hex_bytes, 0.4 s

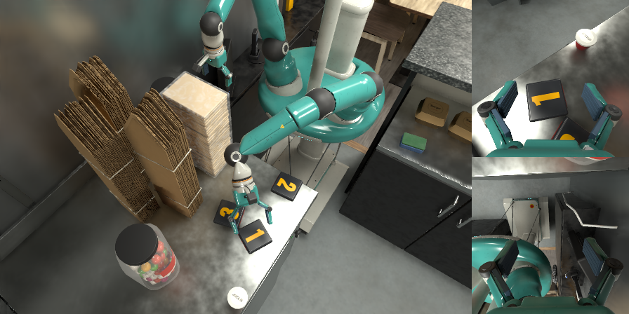R -99 858 905, 0 100 0, -81 0 58, 96. L 22 946 350, 20 65 -73, -96 0 -27, 96. Camera 1049, -3 84 54, 100 3 0

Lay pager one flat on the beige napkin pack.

8008008008008008000006937AE9739B686B698001
